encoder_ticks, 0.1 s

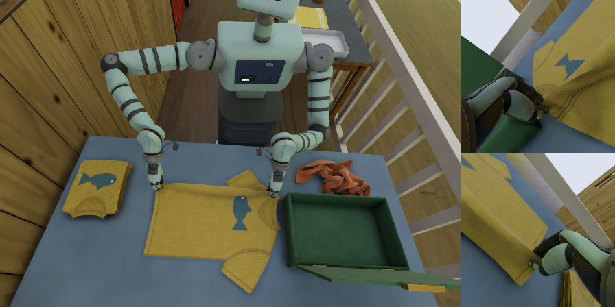R joints 45 92 -56 115 65 -52 74, 486 -391 874, 0 0 -100, 100 -8 0, 0, tips 15 35 103, 18 48 105, 8 46 105. L joints 48 15 -34 103 51 -118 84, 524 34 875, -1 0 -100, -100 9 1, 0, tips 15 -35 103, 18 -48 105, 6 -45 104. Torso joints 225. Base. Camera 863 -180 1697, -53 7 -85, 5 100 5
2562,3099,1413,3355,2785,1458,2895,0,15,35,103,18,48,105,8,46,105,2591,2220,1665,3220,2633,701,3007,0,15,-35,103,18,-48,105,6,-45,104,225,0,0,2048

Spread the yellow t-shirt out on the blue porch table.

2601,3103,1420,3338,2853,1433,2854,0,18,68,82,16,23,91,4,35,98,2632,2218,1683,3201,2671,673,3015,0,19,-68,81,16,-23,92,5,-35,99,225,0,0,2048
